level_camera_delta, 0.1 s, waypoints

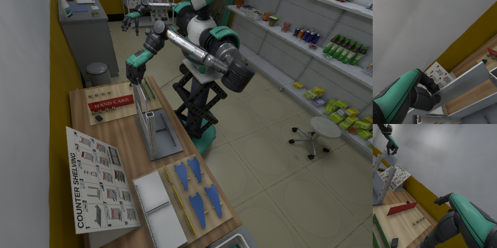R -328 491 1224, -14 85 -50, -51 -50 -70, 96, tips 15 -12 123, 23 102 126, 7 106 126, -10 40 67, -21 39 60. L -170 445 618, -2 98 -18, 88 10 47, 0, tips 15 -38 124, 24 -51 125, 6 -53 125, -10 -43 56, -22 -42 51. Base. Camera 1582, 7 75 66, 100 -9 0

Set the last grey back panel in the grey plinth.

R500500500500500500500t500500500i500504498m500500500r500500500l500500500 L500538500501500500500t504483494i497510496m499507496r500501500l501501502 B500501500
